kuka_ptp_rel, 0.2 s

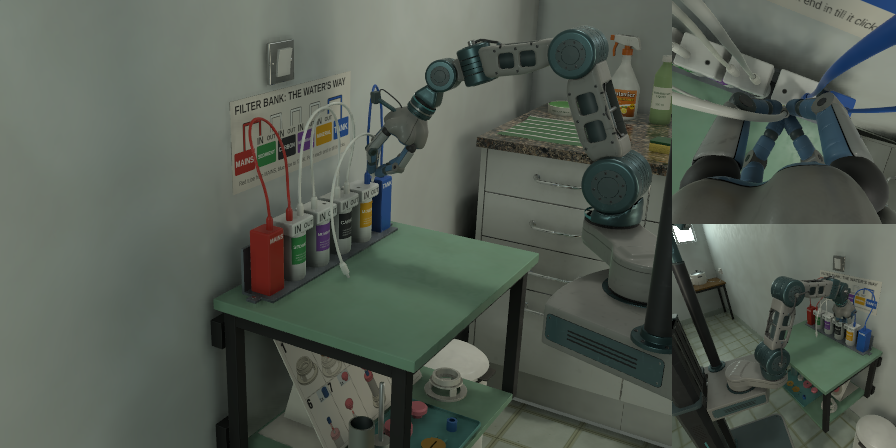R joints 32 -49 15 96 -12 37 123, 679 111 190, 44 30 -84, -5 -93 -35, 6, tips 0 -16 156, 17 0 157, 0 9 156, -8 0 155. Torso joints 526. Camera -655 1367 719, 72 -61 -34, -65 -76 1

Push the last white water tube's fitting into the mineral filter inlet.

PTP_REL {A1 -2.33, A2 2.19, A3 2.60, A4 -4.40, A5 0.20, A6 3.91, A7 0.85}
GRIP(0.0)
